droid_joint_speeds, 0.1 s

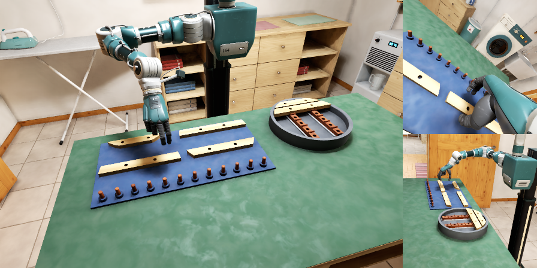R joints 82 87 -87 114 70 -56 32, 489 -368 112, -4 0 -100, 100 0 -4, 56, tips 15 12 125, 24 82 126, 6 82 125, -10 40 66, -21 39 60. Torso joints 657. Base. Camera 1127 -379 586, -78 17 -61, 24 97 -4

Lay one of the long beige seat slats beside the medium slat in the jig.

[-0.12, 0.13, 0.04, -0.59, 0.47, 0.39, -0.82, 0.42, 0.000, 0.000, 0.000, 0.000, 0.000, 0.000, 0.000, 0.000, 0.000, 0.000, 0.000, 0.000, 0.000, 0.000, 0.000, 0.000, 0.000, 0.000, 0.00]
